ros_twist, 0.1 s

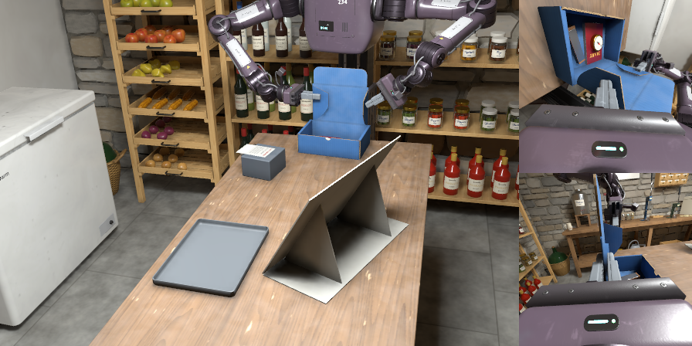R 338 21 1014, -9 100 0, 100 9 0, 6. L 357 228 1015, -1 -82 -57, 5 -57 82, 0. Base. Camera 2157 847 1694, -77 -47 -45, -49 87 -6

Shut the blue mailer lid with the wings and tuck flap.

right_twist: {linear: {x: 0.034, y: 0.006, z: 0.000}, angular: {x: -0.05, y: 0.31, z: -0.04}}
right_gripper: {position: 0.000}
left_twist: {linear: {x: 0.064, y: -0.024, z: -0.024}, angular: {x: 0.00, y: 0.00, z: 0.00}}
left_gripper: {position: 0.000}
cmd_vel: {linear: {x: 0.000, y: 0.000}, angular: {z: 0.00}}
